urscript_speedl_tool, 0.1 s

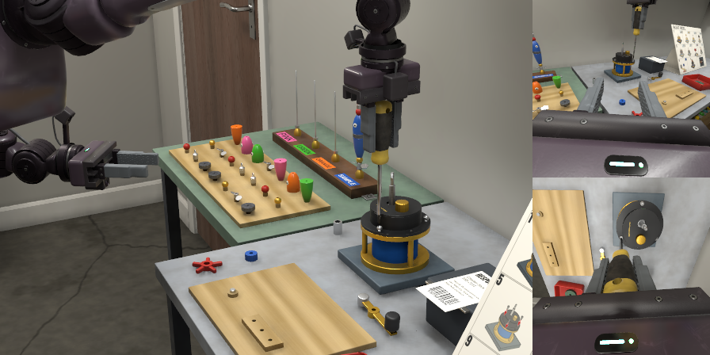R 160 452 1299, -1 100 0, 88 1 48, 33. L -228 531 1443, 98 0 -20, -20 0 -98, 49. Base. Camera 693, -1 36 93, 100 4 0

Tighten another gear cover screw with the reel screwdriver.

speedl(in_tool([-0.002, -0.002, -0.003, 0.02, -0.02, -0.05]), a=5) # right
rq_move(255) # right
speedl(in_tool([0.000, 0.000, 0.000, 0.00, 0.00, 0.00]), a=5) # left
rq_move(141) # left
set_base([0.000, 0.000, 0.00])
